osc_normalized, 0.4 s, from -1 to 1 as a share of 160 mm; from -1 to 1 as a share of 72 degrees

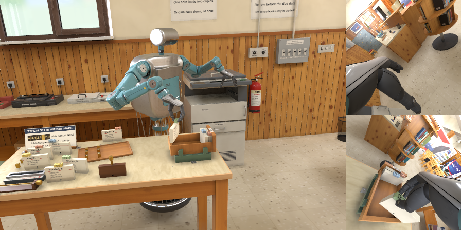R 477 -397 207, 2 -4 -100, 94 35 1, 13, tips 15 33 124, 22 60 125, 4 61 125. L 346 470 220, 0 0 -100, -85 -52 0, 96, tips 15 12 123, 21 -106 124, 4 -106 125. Base. Camera 1280 -1414 631, -60 74 -30, 78 62 -5

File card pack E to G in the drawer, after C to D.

[0.263, 0.381, -0.002, -0.010, -0.004, 0.206, 1.00, 0.000, 0.000, 0.000, 0.000, 0.000, 0.000, 0.000, 0.000, 0.000, 0.000, 0.000, 0.000, 0.000, 0.000, 0.000, -1.00, 0.000, 0.000, 0.000, 0.000, 0.000, 0.000, 0.000, 0.000, 0.000, 0.000, 0.000, 0.000]
